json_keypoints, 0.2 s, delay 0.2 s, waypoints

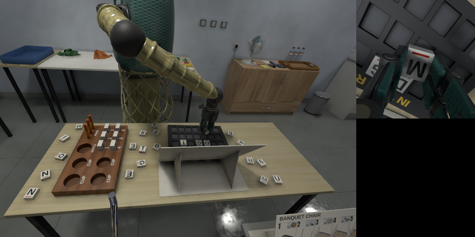R 612 180 84, -1 0 -100, 4 100 0, 33. Base. Camera 1206 -333 705, -71 38 -59, 41 91 9
{"arm": {"points": [612.9, 180.0, 203.9, 610.9, 153.5, 83.9, 613.2, 206.5, 84.0]}, "base": [0.0, 0.0, 0.000]}

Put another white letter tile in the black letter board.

{"arm": {"points": [636.0, 258.8, 195.4, 629.6, 238.9, 75.2, 643.0, 280.2, 75.5]}}
